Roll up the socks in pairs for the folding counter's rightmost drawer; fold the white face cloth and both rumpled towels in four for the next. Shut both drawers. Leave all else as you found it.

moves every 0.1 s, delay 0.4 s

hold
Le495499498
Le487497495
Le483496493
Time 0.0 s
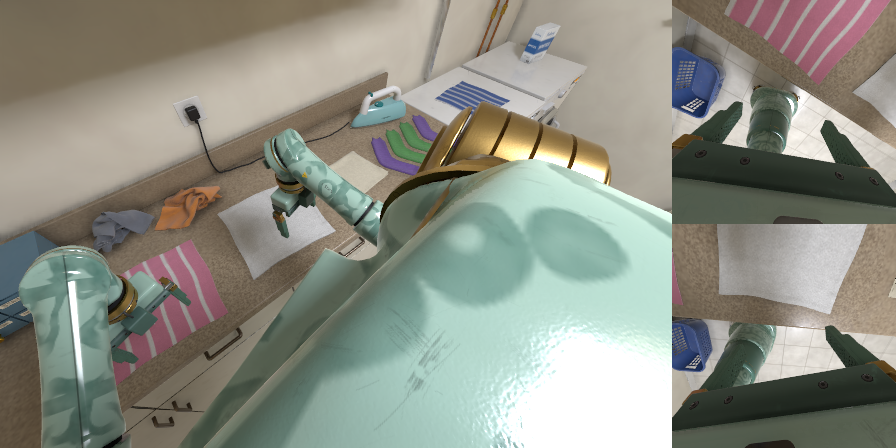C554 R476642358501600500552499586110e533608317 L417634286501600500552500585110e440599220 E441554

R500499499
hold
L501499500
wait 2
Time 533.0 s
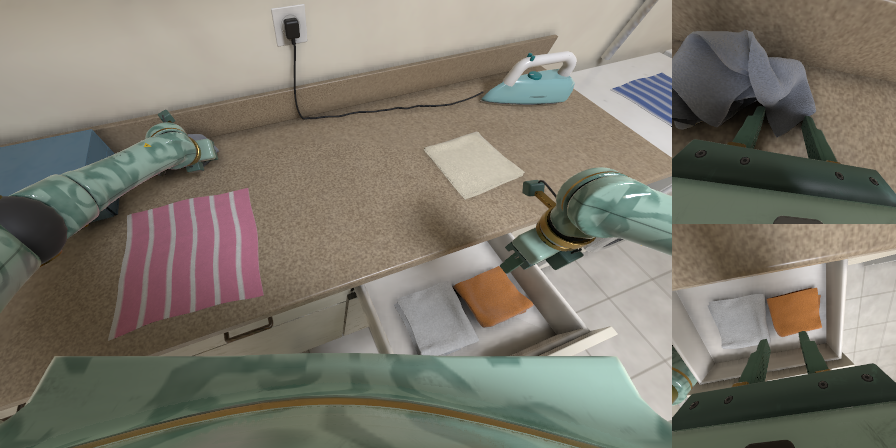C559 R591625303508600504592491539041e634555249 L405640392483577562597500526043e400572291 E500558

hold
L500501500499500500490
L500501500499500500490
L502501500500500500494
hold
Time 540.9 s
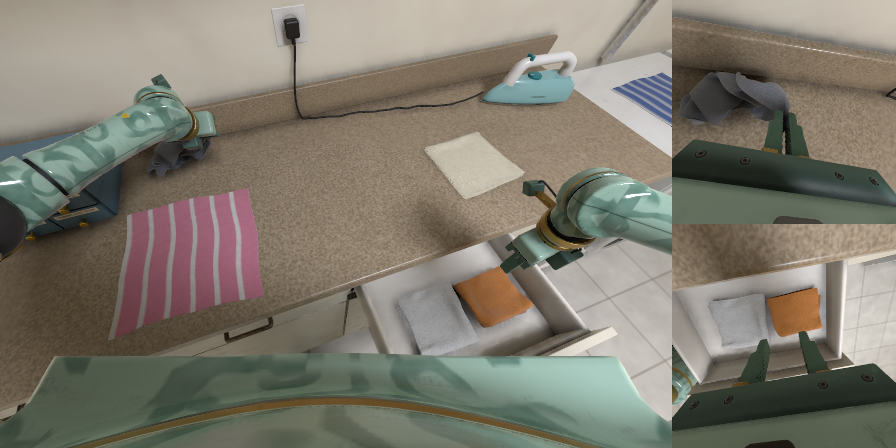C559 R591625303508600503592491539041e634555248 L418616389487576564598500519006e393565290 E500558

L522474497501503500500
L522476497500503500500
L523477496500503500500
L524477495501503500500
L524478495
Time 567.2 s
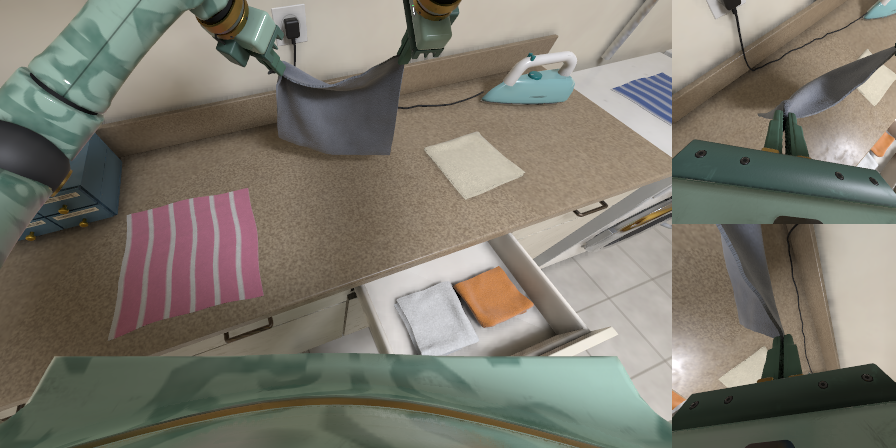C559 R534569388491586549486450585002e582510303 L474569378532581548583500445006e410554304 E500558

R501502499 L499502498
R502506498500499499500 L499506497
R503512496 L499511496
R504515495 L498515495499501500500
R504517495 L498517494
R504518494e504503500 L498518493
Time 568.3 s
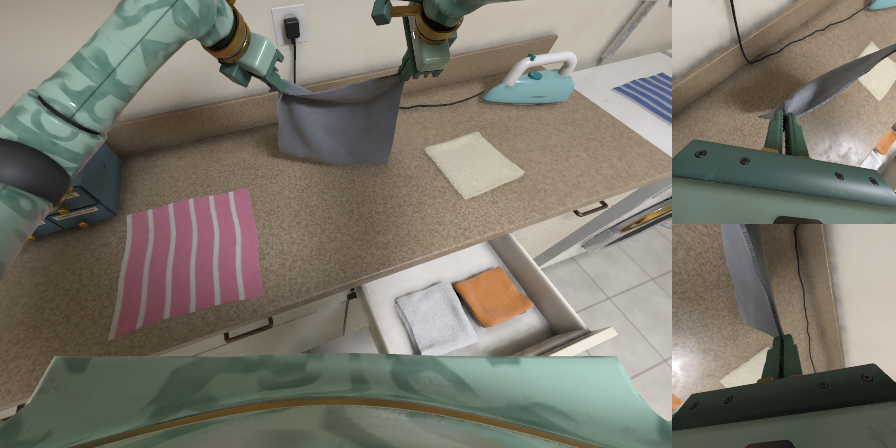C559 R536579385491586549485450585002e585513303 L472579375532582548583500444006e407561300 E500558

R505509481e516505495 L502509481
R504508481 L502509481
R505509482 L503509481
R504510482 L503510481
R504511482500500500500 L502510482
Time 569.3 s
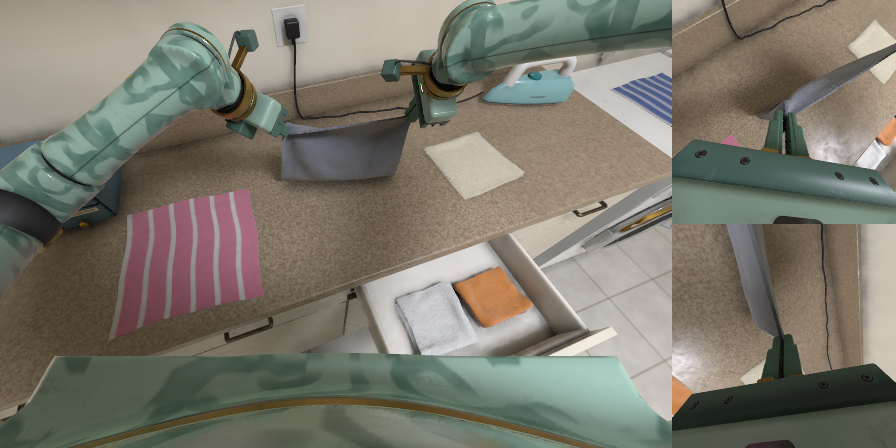C559 R540591369491587549485450585002e596515299 L474591358533582548583500444006e400569292 E500558

R504514485501500499500 L502514484
R503514485 L502515484
R503514485501500500500 L502514485
R504514485501500500500 L502514485
R504515485 L502514485
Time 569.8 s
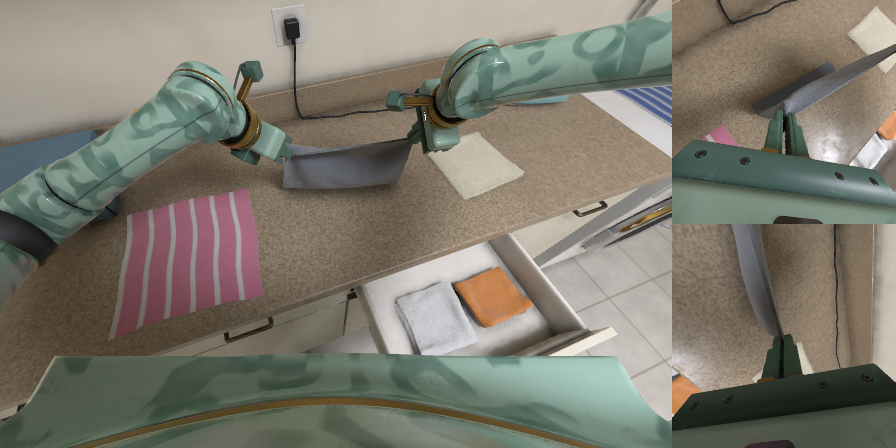C559 R542598361491586550485449585002e602521297 L476598350533582548583500444006e398574288 E500558

R504515485501500500500 L502515486
R503515486 L502515486
R503515486501500499500 L502515485
R504515486501500499500 L502515485
R504516486 L502515485
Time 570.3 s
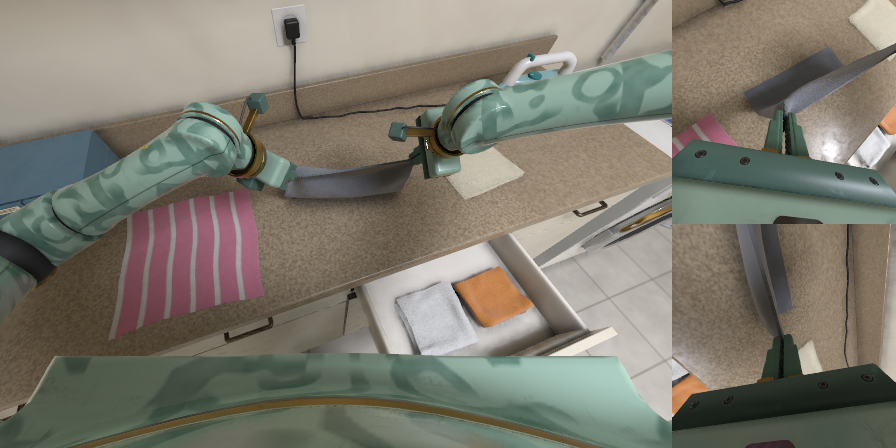C559 R543606353491585552485447584002e605526295 L477606342533582547583499444006e396578284 E500558

R504516486501500500500 L502515486
R503515486 L502515486
R504515486501500500500 L502515486
R504515486e507520494 L502515486
R504516486501500499500e508522493 L502515486
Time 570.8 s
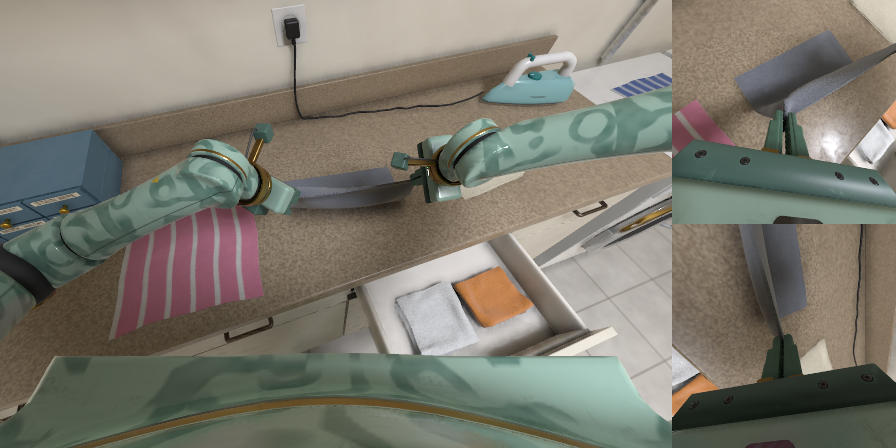C559 R544614346491584553485446583002e608532294 L478614334533582547583499444006e396583279 E500558

R504516486501500499500e506519494 L502515486
R503515487502500500500e503513496 L501515486
R503516487 L501517486
R503515486 L501516487
R504515486 L502515487
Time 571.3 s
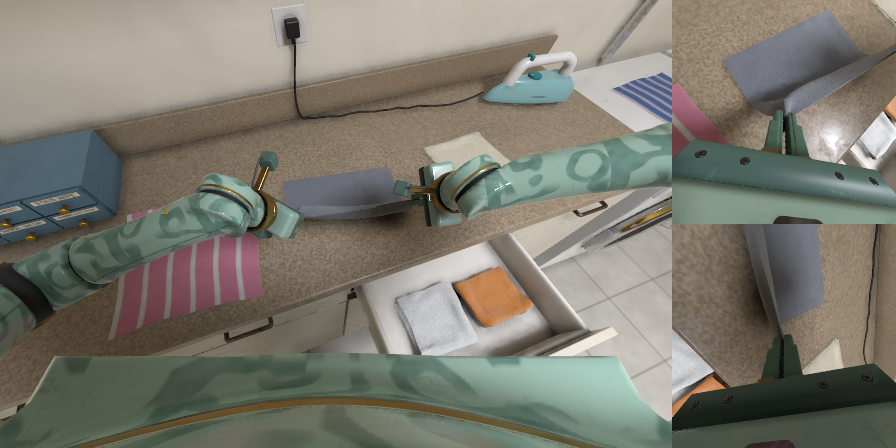C559 R546622338490583554485445582002e611541291 L480621327533582547583499444006e395587274 E500558

R504514488 L502513488
R503511491501500499500 L501511491
R502508494 L500508493
R502504497
hold
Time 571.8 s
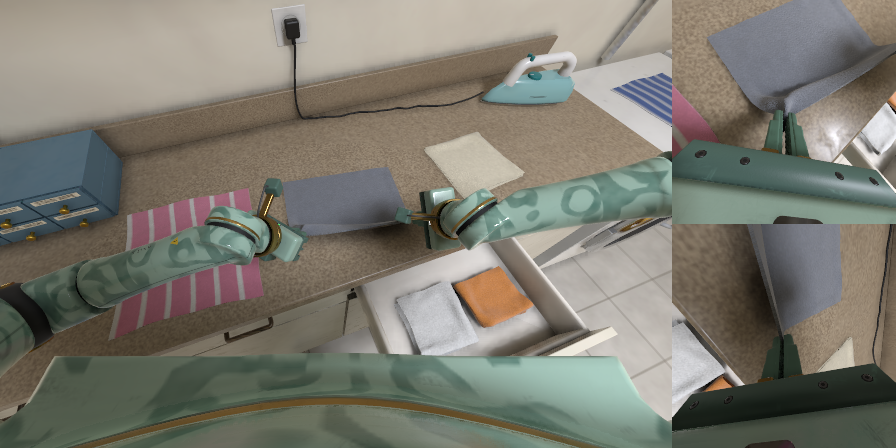C559 R547630331490583556486444581002e613547289 L481630320533582547583499444006e396591268 E500558

hold
hold
R501501500 L499501499
R501503499 L500503497
R501504497 L501504495
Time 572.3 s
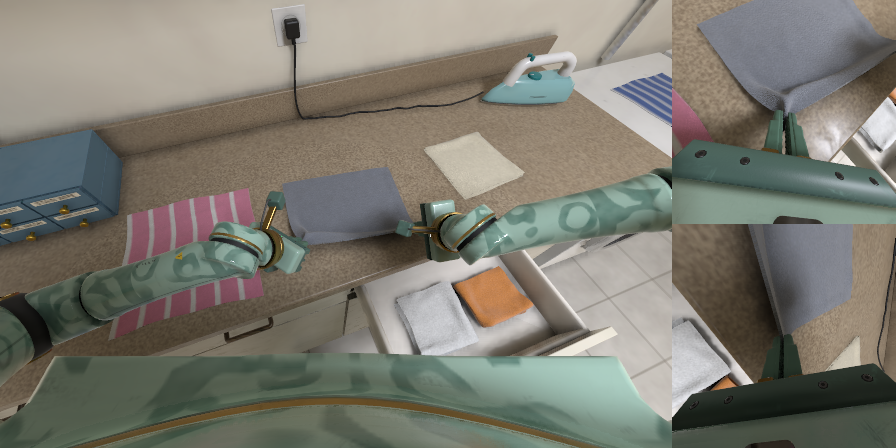C559 R547632329490582556485443581002e613549289 L481632318533582547583499444006e396592267 E500558

R501504496 L501504493
R501505495 L501504492
R501506495 L501505492
R500506495 L502506492
R500506495 L502505492
R501506494 L501505492
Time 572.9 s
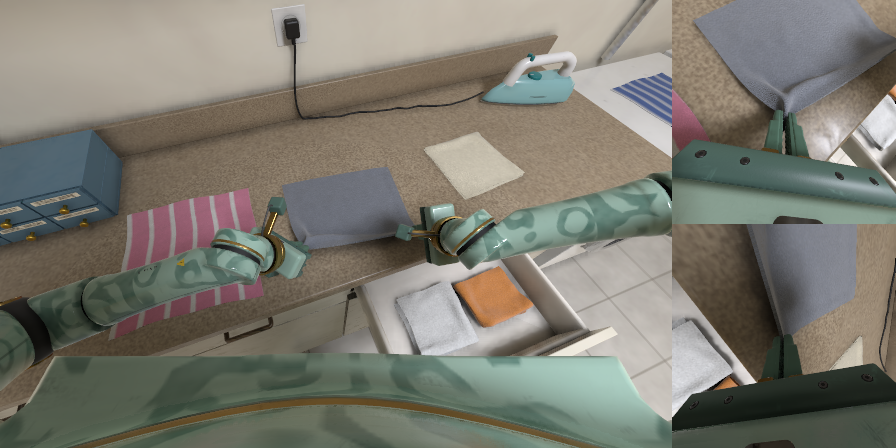C559 R547634327490582556485443581002e613550288 L482634315533582547583499444006e396593265 E500558

R501505495 L501504492
R500503496 L501504494
R500503497 L501502496
L501501498
hold
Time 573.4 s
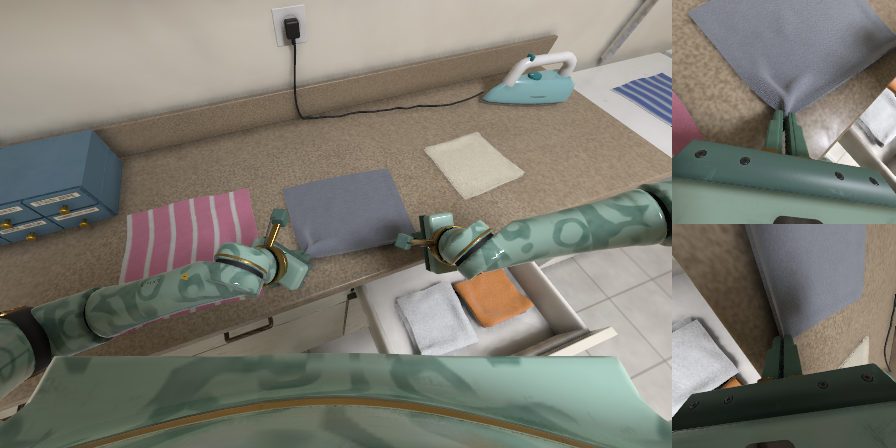C559 R548638325491582556485443581002e613553287 L483637311532582547583500444006e396595262 E500558

hold
hold
R500499499500500500510 L500499499500500500504
R500498498500500501514 L500499499500500500514
R500498497 L500498499
R500498496500500500509 L500497499500500500510
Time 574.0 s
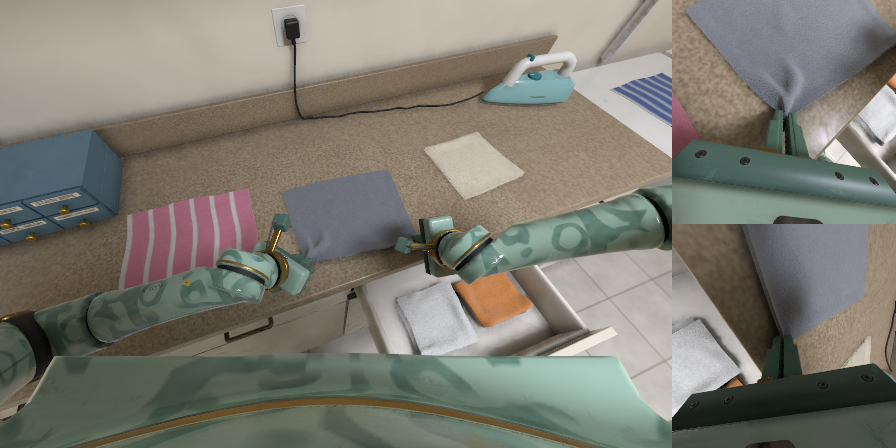C559 R547638324491582556485443581002e613554287 L483638310532582547583500444006e397595262 E500558

R500497495 L500496499
R501497492499500500505 L500495499500500500505
R502495491 L500492498
R502494491 L501490496
R501494492 L501489496
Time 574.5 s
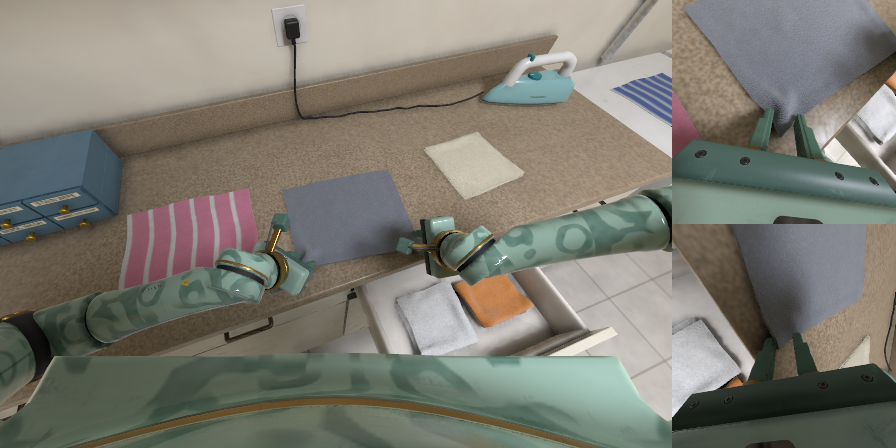C559 R547637322490582556486443581025e614554286 L483637310532582547583500444030e397595262 E500558

R501494493 L501489496
R501496495 L501492497
L500497499
hold
hold
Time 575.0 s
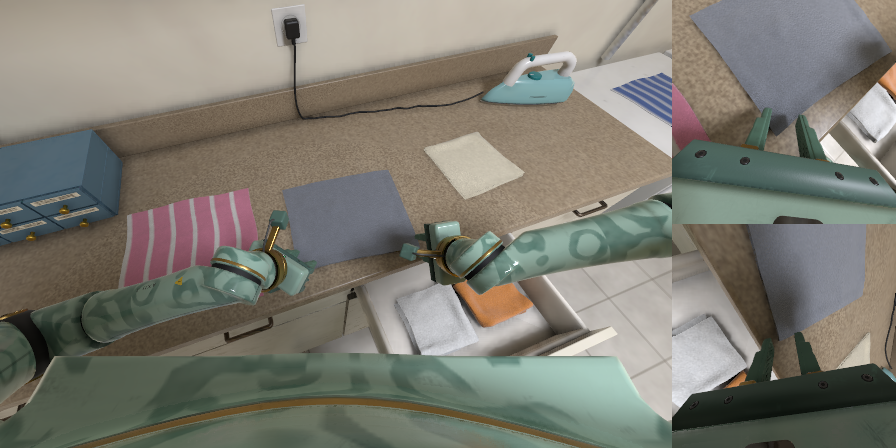C559 R548635318490582556486443581030e616553284 L483632308533582547583500444035e397595262 E500558

hold
R499498502499500500500 L500499502499503502500
R499496506497499499503 L499498505497505503503
R498493510494499498500 L497496509495508505500
R497491513491498498505 L496495512494510506500
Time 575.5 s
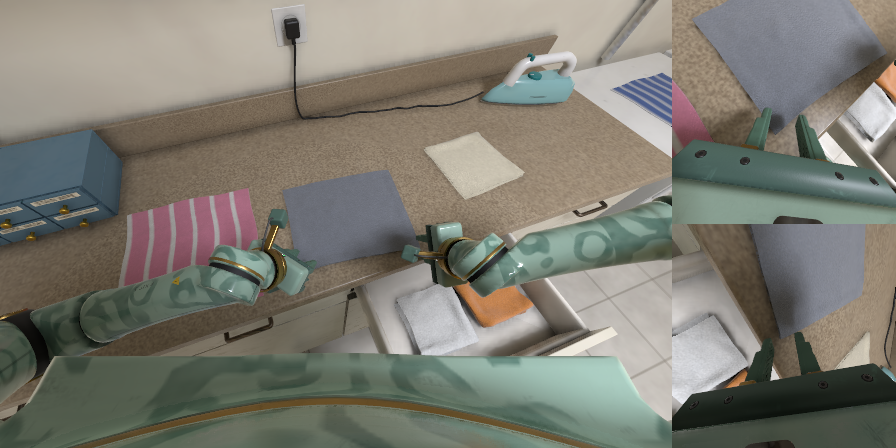C559 R548634318490582556486443581030e616553284 L483631308532582547583500444035e397595262 E500558

R496490515490498498500 L496494514492512507500
R495490516490498498503 L495494515492513508500
R496491517489498498500 L495494515492514508500
R495492518489498497500 L495496515492514509504
R495495519489499497500 L495498515493513509500
